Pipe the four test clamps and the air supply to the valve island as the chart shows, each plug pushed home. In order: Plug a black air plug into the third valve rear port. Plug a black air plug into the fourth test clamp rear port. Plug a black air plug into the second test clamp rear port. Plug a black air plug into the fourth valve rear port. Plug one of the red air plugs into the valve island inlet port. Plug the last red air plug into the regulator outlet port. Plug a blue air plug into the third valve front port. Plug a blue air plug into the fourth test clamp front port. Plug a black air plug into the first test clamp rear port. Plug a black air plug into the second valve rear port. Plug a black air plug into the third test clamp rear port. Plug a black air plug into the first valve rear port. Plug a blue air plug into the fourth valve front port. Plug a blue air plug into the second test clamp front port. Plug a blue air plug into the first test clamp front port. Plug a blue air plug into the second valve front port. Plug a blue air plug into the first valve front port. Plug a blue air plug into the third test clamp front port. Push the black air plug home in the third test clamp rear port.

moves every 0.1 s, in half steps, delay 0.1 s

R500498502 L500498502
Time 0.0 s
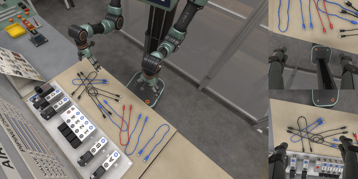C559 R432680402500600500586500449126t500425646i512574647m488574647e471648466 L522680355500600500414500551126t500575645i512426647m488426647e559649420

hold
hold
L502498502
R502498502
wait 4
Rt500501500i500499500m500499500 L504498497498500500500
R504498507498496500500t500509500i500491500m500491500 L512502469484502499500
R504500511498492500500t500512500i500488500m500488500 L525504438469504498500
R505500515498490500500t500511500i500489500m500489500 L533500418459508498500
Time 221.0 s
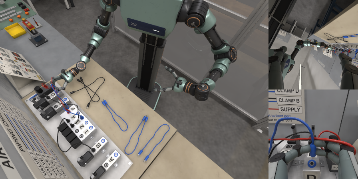C559 R369711375432507427427492568006t500487629i512509630m488511630e443679483 L546678372425534556455536418126t500575645i512426647m488426647e639656402

R504508499
R502508500
R502510500
R502510500
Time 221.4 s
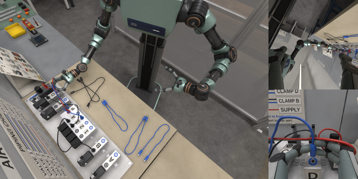C559 R369713375432505427426495568006t500487629i512509630m488511630e444679482 L546678372425534556455536418126t500575645i512426647m488426647e639656402

R502510500
R502510500
R500510502
R500510502
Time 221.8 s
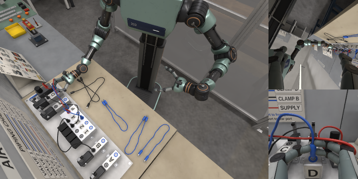C559 R369716374432505426426495567006t500487629i512509630m488511630e444680480 L546678372425534556455536418126t500575645i512426647m488426647e639656402

R500512502
R502514502
R503516504
R503516504
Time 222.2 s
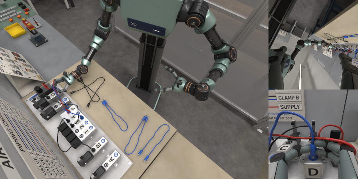C559 R369717374433504426426495567006t500487629i512509630m488511631e445680479 L546678372425534556455536418126t500575645i512426647m488426647e639656402

R503518506
R504522507
R504526507
R504530507
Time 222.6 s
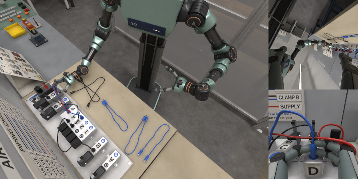C559 R369718374433503426426495567006t500487629i512509630m488511631e445680478 L547678372425534556455536418126t500575645i512426647m488426647e639656402

R504534507
R506538509
R506542509
R506546511503500495500
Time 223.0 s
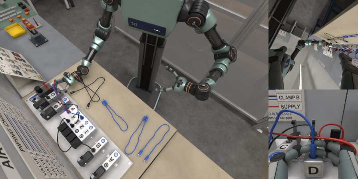C559 R369718374433502426426495567006t500487629i512510630m488511631e445680477 L547678372425534556455536418126t500575645i512426647m488426647e639656402

R506548511
R509546513
R509550513
R494504499500500500500
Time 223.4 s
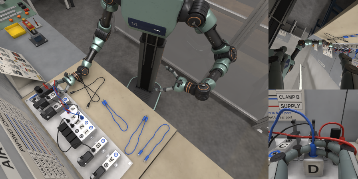C559 R369719374432501426426495567006t500488629i512510631m488512631e445681476 L547678373425534556455536418126t500575645i512426647m488426647e639656402

hold
hold
hold
R500506502500500498500
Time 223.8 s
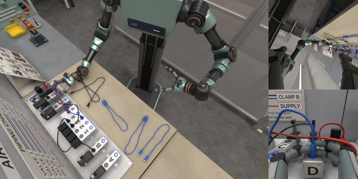C559 R368719374432501426426494567006t500488628i512510631m488511630e445681476 L546678372425534556455536418126t500575645i512426647m488426647e639656402

hold
R498500500500500500500
hold
hold
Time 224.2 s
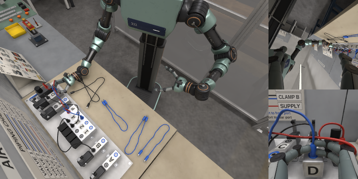C559 R369719374432502426426495567006t500488628i512510631m488511630e445681476 L546678372425534556455536418126t500575645i512426647m488426647e639656402

hold
hold
R498500502
L498500502
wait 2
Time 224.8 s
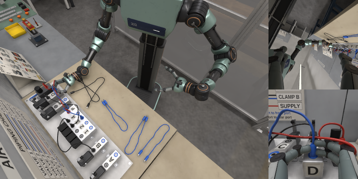C559 R369719374432502426426494568006t500488628i512510631m488511630e445681477 L546678372425534556455536418126t500575645i512426647m488426647e639656402

hold
Rt500510493i500492494m500491495
Rt500498499i500503498m500502499
Rt500492502i500510500m500509500
Rt500491502i500511500m500509500
Rt500492502i500511501m500509501
Rt500497500i500509501m500503501
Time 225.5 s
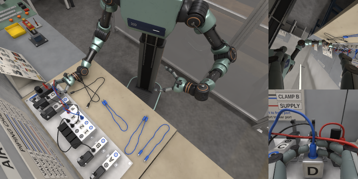C559 R368719374432502426426494568018t500481630i512515630m488517630e445681476 L546678372425534556455536418126t500575645i512426647m488426647e639656402

Ri500507501
Rt500501499m500499500
Rt500501500
hold
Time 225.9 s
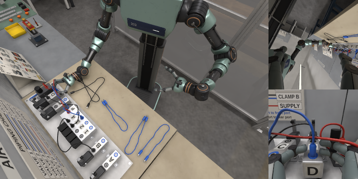C559 R368719374432501426427494568026t500478629i512522631m488521631e445681476 L546678372425534556455536418126t500575645i512426647m488426647e639656402

hold
Ri500501500
Ri500499500
R502496502
Ri500499500
R502498502500500498500i500499500
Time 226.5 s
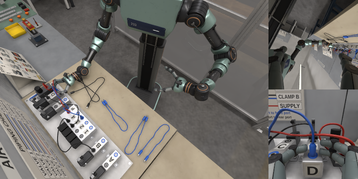C559 R368719374432501426426495568025t500479630i512522631m488520631e445681477 L546678372425534556455536418126t500575645i512426647m488426647e639656402

Ri500499500
Ri500499500
Ri500499500
R509500515
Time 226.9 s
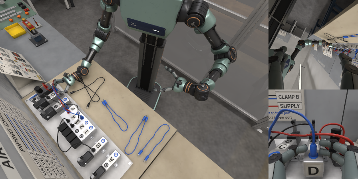C559 R369719374432502426426495567024t500479630i512521630m488520631e445681477 L546678372425534556455536418126t500575645i512426647m488426647e639656402

R524502530
R542492547
R554478559
R560464568
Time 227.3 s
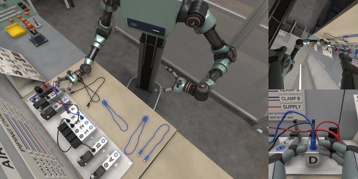C559 R375719380432502426426495568024t500479630i512520630m488520631e448680483 L546678372425534556455536418126t500575645i512426647m488426647e639656402

R565458571t500498500i500502500m500502500
R557460562503496504500t500489501i500510500m500510500
R546468546505490505500t500486504i500518509m500518509
R529480525512480508500t500483512i500522516m500522516
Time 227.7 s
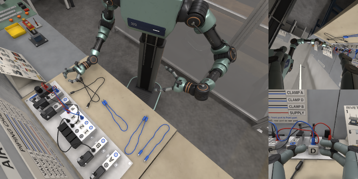C559 R387711394434503425425493566035t500473630i512525631m488525631e453675502 L546678372425534556455536418126t500575645i512426647m488426647e639656402

R513490506518472511500t500484514
R507496496525466513500i500508507m500508507
R507500495530462517500
R509500494534458520500
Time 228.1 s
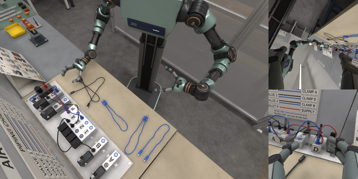C559 R391709395450510414414478547073t500455645i512545646m488545646e445667511 L546678372425534556455536418126t500575645i512426647m488426647e639656402

R509498492537456521500
R511496492539456521500
R511496492539456523500
R513498491539458523500
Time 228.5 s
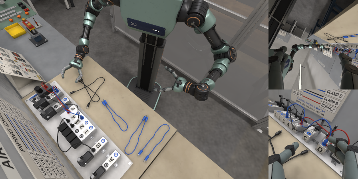C559 R394710393476529407410457510073t500454645i512545646m488545647e428655513 L546678372425534556455536418126t500575645i512426647m488426647e639656402

R516496489541460523500
R522498488543460520500
R528498486543462520500
R535502489546468515500
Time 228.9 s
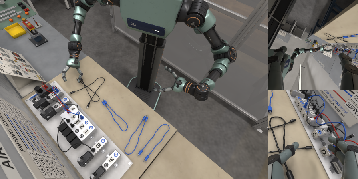C559 R398711390495554416421446470073t500454645i512545646m488545647e413642509 L546678372425535556455536418126t500575645i512426647m488426647e639656402

R538506495549478513500
R537508503551488512500
R528514519553498510500
R518520531554508506500
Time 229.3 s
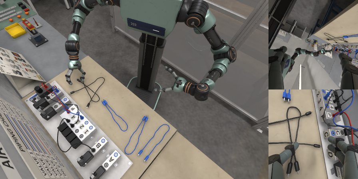C559 R405713390499579439433454442073t500454645i512545646m488545647e413647504 L546678372425535556455536418126t500575645i512426647m488426647e639656402

R505526546558514503500
R493530556557520501500
R484534562555522499500
R480534563548522497500
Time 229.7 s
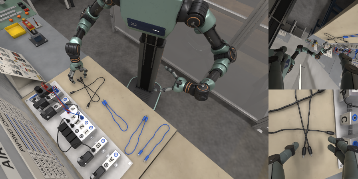C559 R405719400493597475427478436073t500454645i512545646m488545647e421662495 L546678372425535556455536418126t500575645i512426647m488426647e639656402

R479534559540520496500
R481530551532518496500
R488518533520512496500
hold
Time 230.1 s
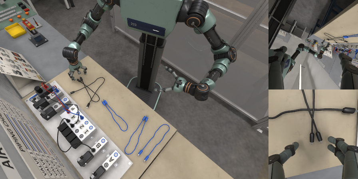C559 R401726412494600502418497443073t500454645i512545646m488545647e425668488 L546678372425535556455536418126t500575645i512426647m488426647e639656402

R501500504502500502500
hold
hold
R517502503502504491500
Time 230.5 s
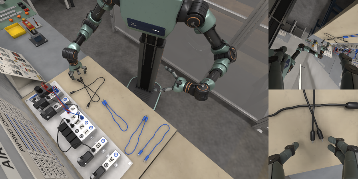C559 R400726413494600504418497443073t500454645i512545646m488545647e425669487 L546678372425535556455536418126t500575645i512426647m488426647e639656402

R534508506505508485500
R542516508505510483500
R538518509505510485500
R524516506
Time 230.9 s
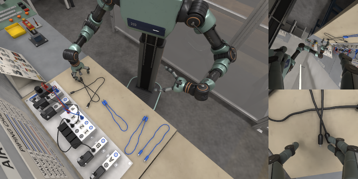C559 R407729414504600507415507448073t500454645i512545646m488545647e427670486 L546678372425535556455536418126t500575645i512426647m488426647e639656402

R507510503501502496500
R503506504
R503506504
R503506504i500502500
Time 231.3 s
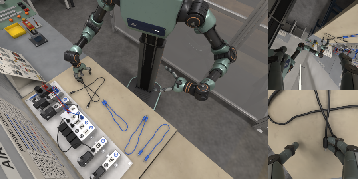C559 R409731414507599508414511450073t500454645i512544646m488545647e429672485 L546678372425535556455536418126t500575645i512426647m488426647e639656402

R505506503
R505508505
R505506505
R510504508
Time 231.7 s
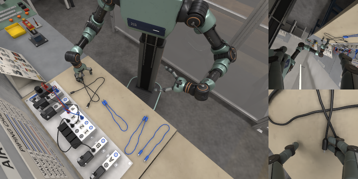C559 R410733415507599508414511450073t500454645i512545646m488545647e430672485 L546678372425534556455536418126t500575645i512426647m488426647e639656402

R516500511
R521500514i500500501
R519500515t500502498i500496499m500497498
R510504508498500500500t500506500i500495500m500496500
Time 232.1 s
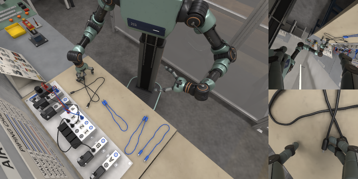C559 R413733416507599508414510450075t500454645i512547646m488545646e432672487 L546678372425535556455536418126t500575645i512426647m488426647e639656402

R498508502498500502500t500514499i500489500m500490500
R491510498499500504500t500523495i500482499m500483498
R491514498t500523493i500480499m500482497
R494516499500500502500t500520492i500480498m500483496
